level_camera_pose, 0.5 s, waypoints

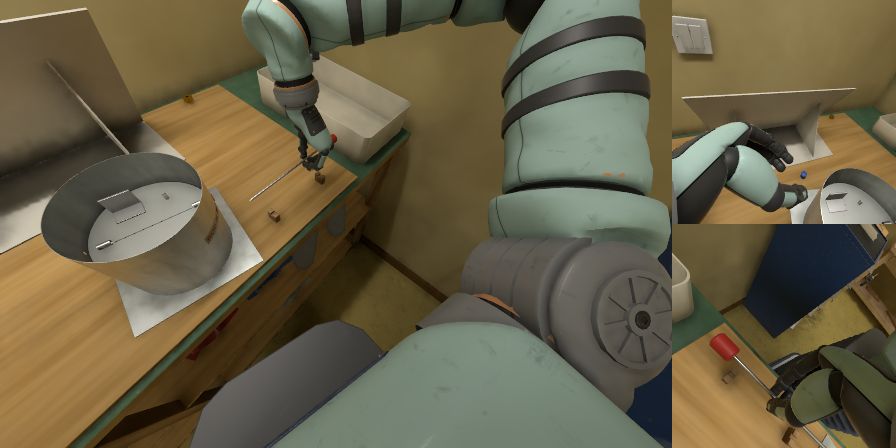R -22 314 337, -28 94 21, 73 35 -58, 1, tips 13 32 104, 18 45 105, 3 46 105. L -388 150 105, 57 66 48, 76 -20 -62, 27, tips 12 -20 105, 17 -59 105, 3 -59 105. Base. Head -32 49. Camera 434, 9 85 52, 99 -11 0
R494579334472594521573535442001t500500500i500500500m500500500 L403538276557566548576480438027t500500500i500500500m500500500 B500500500 E500500

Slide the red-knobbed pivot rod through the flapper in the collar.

R494577335472593523573536442000t500503499i500498499m500499500 L403538276557566548576480438026i500499499
